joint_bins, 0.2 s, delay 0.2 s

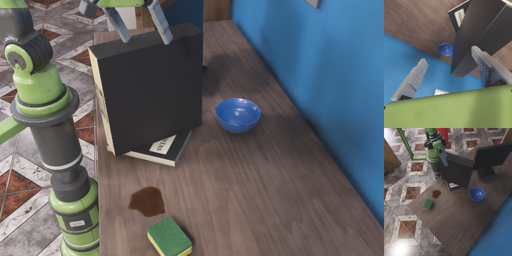R joints -13 -14 120 -1 70 72, 252 122 387, 19 31 -93, -98 -4 -21, 104. Camera 733 -436 740, -42 64 -64, 84 54 0

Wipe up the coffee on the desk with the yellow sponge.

143 144 138 138 95 90 254
